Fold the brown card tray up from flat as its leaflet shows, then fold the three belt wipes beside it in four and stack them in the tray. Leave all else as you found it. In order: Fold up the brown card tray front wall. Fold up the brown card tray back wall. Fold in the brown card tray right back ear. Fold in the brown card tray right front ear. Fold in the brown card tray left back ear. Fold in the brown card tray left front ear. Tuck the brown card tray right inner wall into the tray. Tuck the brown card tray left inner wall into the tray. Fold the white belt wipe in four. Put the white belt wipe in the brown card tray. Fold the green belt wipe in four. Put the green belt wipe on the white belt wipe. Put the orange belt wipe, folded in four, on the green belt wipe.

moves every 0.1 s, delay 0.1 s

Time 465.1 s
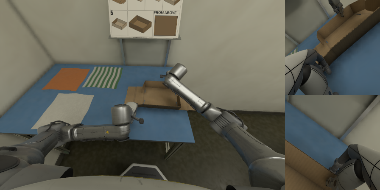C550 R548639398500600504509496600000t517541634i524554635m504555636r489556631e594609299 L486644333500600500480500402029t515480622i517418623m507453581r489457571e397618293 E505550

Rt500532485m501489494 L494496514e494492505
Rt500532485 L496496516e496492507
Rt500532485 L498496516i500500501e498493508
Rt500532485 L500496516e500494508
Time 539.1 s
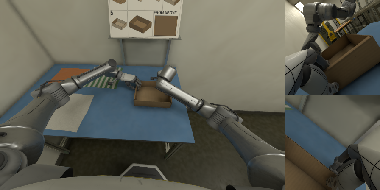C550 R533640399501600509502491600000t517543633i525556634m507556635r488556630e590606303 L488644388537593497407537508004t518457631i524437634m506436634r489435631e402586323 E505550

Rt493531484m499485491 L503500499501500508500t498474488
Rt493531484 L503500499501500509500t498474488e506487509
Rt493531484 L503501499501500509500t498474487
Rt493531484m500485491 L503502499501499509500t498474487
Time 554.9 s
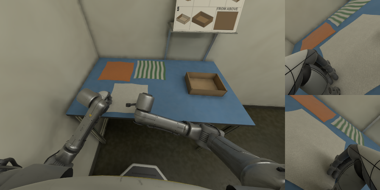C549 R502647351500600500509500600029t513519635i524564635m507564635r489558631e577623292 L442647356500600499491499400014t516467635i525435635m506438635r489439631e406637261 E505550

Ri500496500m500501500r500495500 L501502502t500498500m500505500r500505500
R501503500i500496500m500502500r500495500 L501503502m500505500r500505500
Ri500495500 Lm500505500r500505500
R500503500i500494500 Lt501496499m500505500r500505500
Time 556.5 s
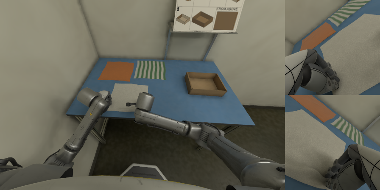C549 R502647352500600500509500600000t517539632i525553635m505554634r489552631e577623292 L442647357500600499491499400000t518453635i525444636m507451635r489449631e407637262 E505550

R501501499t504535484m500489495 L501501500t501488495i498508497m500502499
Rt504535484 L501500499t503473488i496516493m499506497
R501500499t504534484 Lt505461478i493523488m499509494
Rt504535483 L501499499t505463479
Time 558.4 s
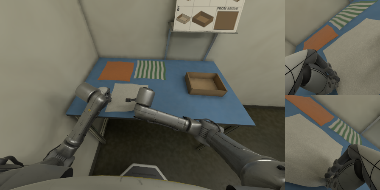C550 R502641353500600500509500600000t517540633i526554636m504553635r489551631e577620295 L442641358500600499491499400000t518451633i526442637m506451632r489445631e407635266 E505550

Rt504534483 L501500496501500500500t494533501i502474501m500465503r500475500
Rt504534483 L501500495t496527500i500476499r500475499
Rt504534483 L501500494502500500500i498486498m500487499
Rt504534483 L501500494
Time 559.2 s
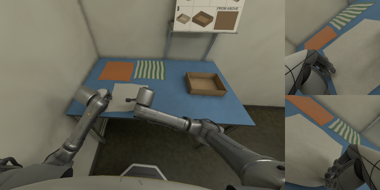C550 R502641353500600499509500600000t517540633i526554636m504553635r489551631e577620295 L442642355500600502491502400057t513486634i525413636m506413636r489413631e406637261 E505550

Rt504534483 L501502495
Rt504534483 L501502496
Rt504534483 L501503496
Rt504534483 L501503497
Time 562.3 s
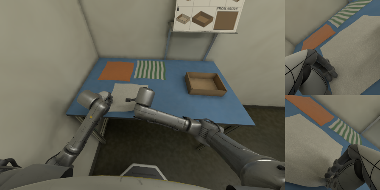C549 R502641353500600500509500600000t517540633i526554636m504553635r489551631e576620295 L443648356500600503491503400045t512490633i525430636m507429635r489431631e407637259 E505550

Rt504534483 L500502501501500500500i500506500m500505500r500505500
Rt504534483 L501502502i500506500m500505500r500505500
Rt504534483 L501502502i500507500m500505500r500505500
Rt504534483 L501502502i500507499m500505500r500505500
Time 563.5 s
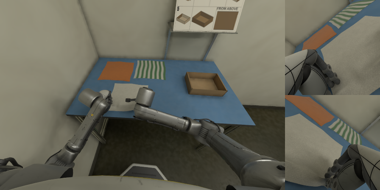C549 R502641353500600500509500600000t517540633i526554636m504553635r489551631e576620295 L443648359500600503491503400025t512489634i524450634m507445635r489449631e407637261 E505550

Rt504534483 L501502501t506451487i495517491m499512495
Rt504534483 Lt504463487i496515492m499511496
Rt504534483 L500501500t503467487m499508497
Rt504534483 Lt503466487
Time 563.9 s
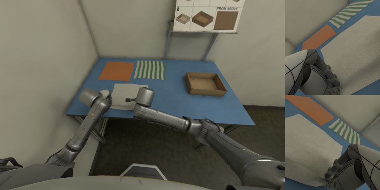C549 R502641353500600500509500600000t517540633i526554636m504553635r489551631e576620295 L443648359500600503491503400000t516468632i523454633m507453633r489449631e408637261 E505550

Rt504534483 Lt504465486
Rt504534483 Lt504465486
Rt504534483 Lt504465485
Rt504534483 Lt504465485
Rt504534483 Lt504465485
R501499500t504534483 L500500499t504466485
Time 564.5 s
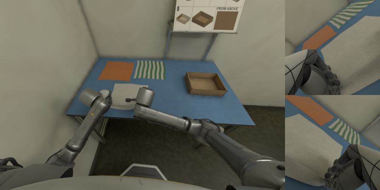C549 R502641353500600500509500600000t517540633i526554636m504553635r489551631e576620295 L443648359500600504491504400000t516466633i524452634m508452634r489449631e408637261 E505550

R501496502t504534483 L499497500t504466485i494518490
R500492505t504534483 L499492501t504466485
R500488508t504534483 L499485503499500500500t504466485
R501486510499500500500t504534483 L500480506t504466485
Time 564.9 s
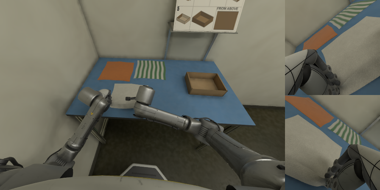C550 R502638355500600500509500600000t517540633i526554636m504553635r489551631e576618297 L443645360501600503491503400000t516465633i525451634m508451634r489449631e407636264 E505550

R502486512498500500500t504534483 L501479508498500500500t504466485
R502486513498500500500t504534483 L501480509498500501500t504467485
R502487514498500500500t504534483 L501482511497500501500t504467485
R502488514497500501500t504534483 L502483512497500500500t504467485
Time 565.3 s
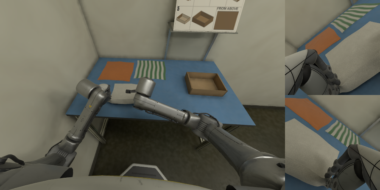C550 R502633361500600496509504600000t517540633i526554636m504553635r489551631e574615301 L443637364500600500491500400000t516464633i525450634m508451634r489449631e408633273 E505550

R502489515497500501500t504534483 L502485514496500500500t504467485
R502490516498500500500t504534483e498487513 L502485516496500501500t504467485
R502492517497500500500t504534483 L502486517496500501500t504467485
R503495517496500501500t504534483 L502488517497500500500t504467485
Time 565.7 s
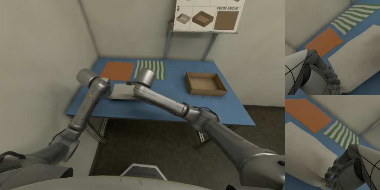C550 R503629368500600491509509599000t517540633i526554636m504553635r489551631e572609306 L443631371499600493491493401000t516464633i525450634m508451634r489449631e409629285 E505550

R503499517496500501500t504534483 L502492518496500500500t504467485
R503501518497500500500t504534483 L503496519496500501500t504467485
R502502518497500500500t504534483 L503499520496500501500t504467485
R502503518497500501500t504534483 L503502520496500501500t504467485
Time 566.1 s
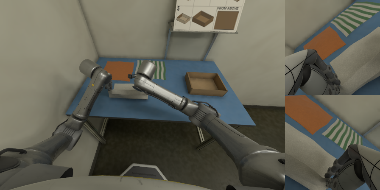C550 R504630376499599485509515598000t517540633i526554636m504552635r489551631e570605309 L444629379499599487491487401000t516464633i525450634m508451634r489449631e411624295 E505550

R502504517497500501500t504534483 L502503520496500500500t504467485
R503505516496500501500t504534483 L503504519496500500500t504467485
R502507516496500501500t504534483e499484511 L503506518496500501500t504467485
R503509515497500500500t504534483e502481512 L502509518496500501500t504467485
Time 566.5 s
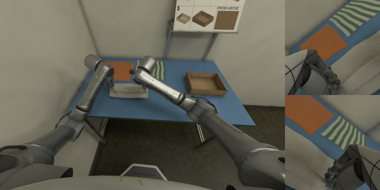C550 R504632383498598478509522597000t517540633i526554636m504552635r489551631e568601313 L445632387498598480491479403000t516464633i525450634m508451634r489449631e414619302 E505550

R504509515497500500500t504534483e498485510 L502510517496500500500t504467485
R503510514496500501500t504534483e493490507 L502510516496500500500t504467485
R501511514496500501500t504534483 L502511515497500501500t504467485
R502511513497500501500t504534483 L503512515497500501500t504467485
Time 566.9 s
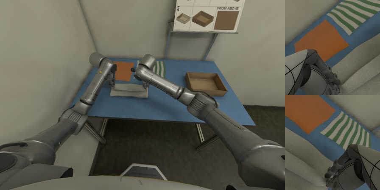C550 R505638390498596472508528596000t517540633i526554636m504552635r489551631e566596316 L445637395498596473491473404000t516464633i525450634m508451634r489449631e417615308 E505550

R502512512497500501500t504534483 L503514514496500500500t504467485
R502513510497500501500t504534483 L502515511496500500500t504467485
R501511507497500500500t504534483 L501511508497500501500t504467485
R502507504t504534483 L501508505t504467485
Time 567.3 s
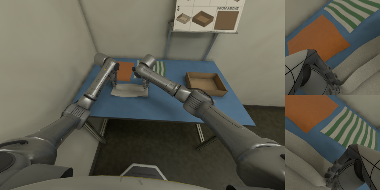C550 R505643394497594466508534594000t517540633i526554636m504552635r489551631e561594318 L446643400497594466491466406000t516464633i525450634m508451635r489449631e420612312 E505550

R501503501t504534483 L501503502500500500500t504467485
Rt504534483 Lt504467485
Rt504534483 Lt504467485
Rt504534483 Lt504467485
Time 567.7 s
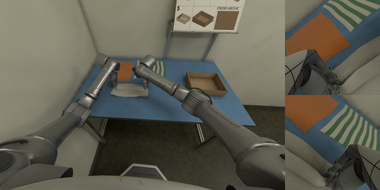C550 R505644395498594466508534594000t517540633i526554636m504553635r489551631e561593318 L446644401497594466491466406000t516464633i525450634m508451635r489449631e421611313 E505550

R501498498t504534483 L501498499t504467485
R502493496502500500500t504534483 L501493497503500500500t504467485
R502487494505500500500t504534483 L502486494506500500500t504467485
R502481491509500500500t504534483 L502480490509499499500t504467485
R502476489511500499500t504534483 L502475488510500499500t504467485
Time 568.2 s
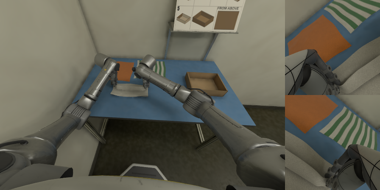C550 R506641394498596472508529595000t517540633i526554636m504552635r489551631e565596316 L447641399497596472491472404000t516464633i525450634m508451634r489449631e419614309 E505550

R502474487511500499500t504534483 L502474488511500499500t504467485
R502474488511500499500t504534483 L502475488511500499500t504467485
R503475488511500499500t504534483e515502497 L502475488511500499500t504467485
R504475488511500499500t504534483e514500498 L503475488511500499500t504467485
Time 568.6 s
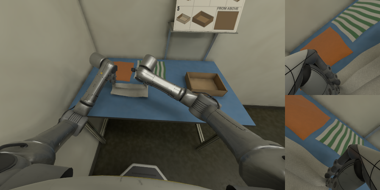C550 R506630390499599489509511599000t517540633i526554636m504552635r489551631e572598314 L447630395499599488491488401000t516464633i525450634m508451634r489449631e415618304 E505550

R504475488511500499500t504534483e513501497 L505475488511500499500t504467485
R505476487510500499500t504534483e512502497 L506475487511500499500t504467485
R508478486510500499500t504534483e513502496 L508477486510500499500t504467485
R509478486509500499500t504534483e514501496 L509478486509500499500t504467485
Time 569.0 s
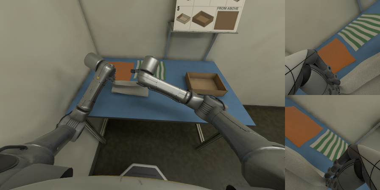C550 R508619385501600506509494599000t517540633i526554636m504552635r489551631e579599312 L449620391501600506491506401000t516464633i525450634m508451634r489449631e414622299 E505550

R510478486509500499500t504534483 L510478486509500499500t504467485
R509478486509500499500t504534483 L510478485509500499500t504467485
R509478485509500499500t504534483 L510478485509500500500t504467485
R509479485509500499500t504534483 L510479485509500500500t504467485
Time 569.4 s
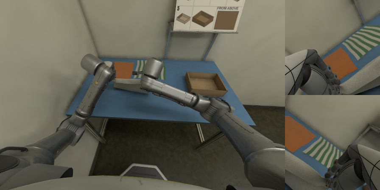C550 R512610380502598520509480598000t517541633i526554636m504552635r489551631e584599310 L453610386502598520492520402000t516464633i525450634m508451634r489449631e415624296 E505550

R510480485509500499500t504534483 L510479486509500499500t504467485
R511480486509500499500t504534483 L510479486509500499500t504467485
R512480486508500499500t504534483e514496497 L512480485508500499500t504467485
R513481485507500499500t504534483e515495497 L514482485507500500500t504467485
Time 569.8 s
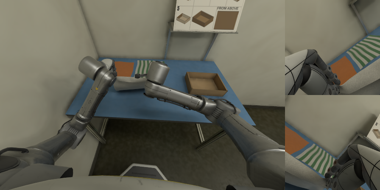C550 R516601375503594533508467594000t517541633i526554636m504552635r489551631e590599309 L457601381503594533492533406000t516464633i525450634m508451634r489449631e416626294 E505550

R514482485506500499500t504534483 L515482485507500500500t504467485
R515483485506500499500t504534483 L515483485506501499500t504467485
R516483485506500499500t504534483 L515483485506501499500t504467485
R516484485506500499500t504534483 L516483485506500500500t504467485e507500504
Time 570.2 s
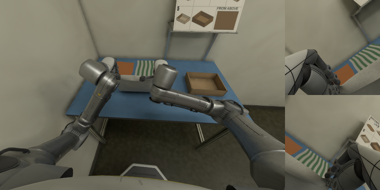C550 R522594369504590543508457590000t517541633i526554636m504552635r489551631e596598306 L463594375504591542492542410000t516464633i525450634m508451634r489449631e420627294 E505550

R516484485506500500500t504534483 L516484485506500500500t504467485
R516484485505501500500t504534483 L516484485505500500500t504467485
R516485485504501499500t504534483 L517484485504500499500t504467485
R516486486504500499500t504534483e516495494 L516486486503500499500t504467485
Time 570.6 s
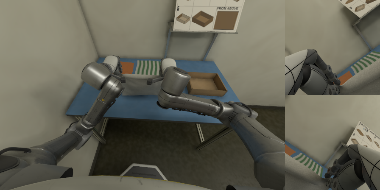C550 R529587363504587550508450586000t517541633i526554636m504552635r489551631e602598304 L470587369504587550492550414000t516464633i525450634m508451634r489449631e424627296 E505550

R513489488t504534483e514494496 L513489488503500500500t504467485
R509492491501500500500t504534483 L509492492t504467485
R504495496t504534483 L505496495t504467485
Rt504534483 L501498498t504467485
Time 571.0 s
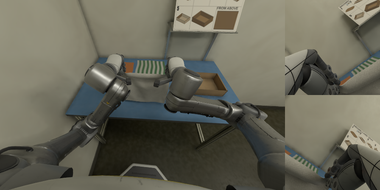C550 R534583359504585553508447585000t517541633i526554636m504552635r489551631e606596302 L475583365504585553493553415000t516464633i525450634m508451634r489449631e428626298 E505550

R499499499t504534483 Lt504467485
Rt504534483 Lt504467485
Rt504534483 Lt504467485
Rt504534483 Lt504467485
